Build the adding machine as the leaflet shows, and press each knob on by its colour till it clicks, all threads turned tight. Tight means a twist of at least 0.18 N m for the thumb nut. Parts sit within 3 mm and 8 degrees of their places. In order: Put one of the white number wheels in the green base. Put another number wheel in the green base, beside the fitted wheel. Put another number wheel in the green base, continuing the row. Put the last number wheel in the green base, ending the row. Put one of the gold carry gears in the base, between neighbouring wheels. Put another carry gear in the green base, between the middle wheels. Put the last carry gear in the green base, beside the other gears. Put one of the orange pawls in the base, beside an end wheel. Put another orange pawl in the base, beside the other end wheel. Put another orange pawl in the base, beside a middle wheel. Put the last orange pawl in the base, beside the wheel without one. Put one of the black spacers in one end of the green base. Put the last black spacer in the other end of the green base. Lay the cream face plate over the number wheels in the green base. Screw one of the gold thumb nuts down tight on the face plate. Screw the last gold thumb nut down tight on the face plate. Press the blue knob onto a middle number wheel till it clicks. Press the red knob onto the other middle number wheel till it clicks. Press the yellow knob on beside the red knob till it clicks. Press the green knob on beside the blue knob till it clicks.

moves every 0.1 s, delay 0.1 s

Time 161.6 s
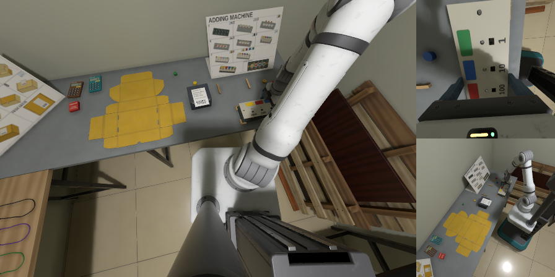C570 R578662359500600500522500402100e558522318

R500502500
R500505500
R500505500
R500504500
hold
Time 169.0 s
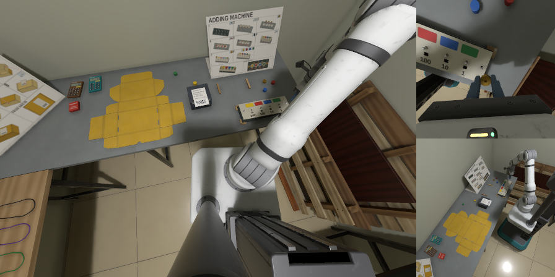C570 R612652365500600500569500572023e572525314

R493499499500462500500
R494499499500462500500
R494500500500462501500
R494500500500462501500
R493501500500464500500
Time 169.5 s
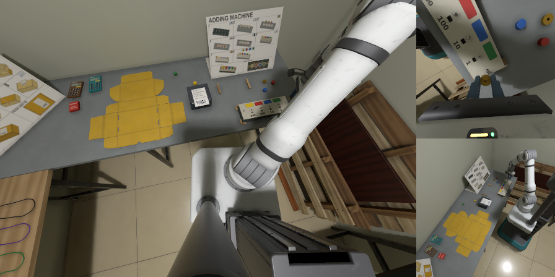C570 R609652365500600500511500599023e570524314

R493503500501466500500
R495506500500471500500
R497508500500477500500
R498510500500486500500
R499509499500494500500
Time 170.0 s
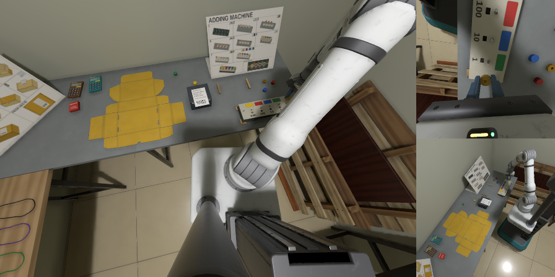C570 R606655365500600500452500588023e570525316

R500506500500498500500
R500502500
hold
hold
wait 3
R503500501
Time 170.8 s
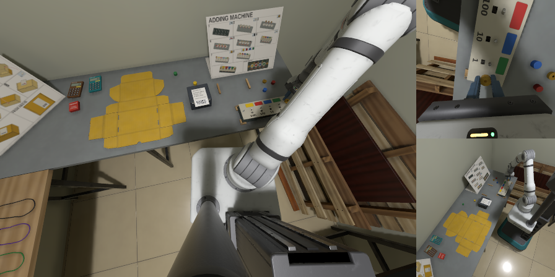C570 R606657365500600500449500586023e570526317

R506501502
R507503503
R506503503501500500500
R504503501
R501503500
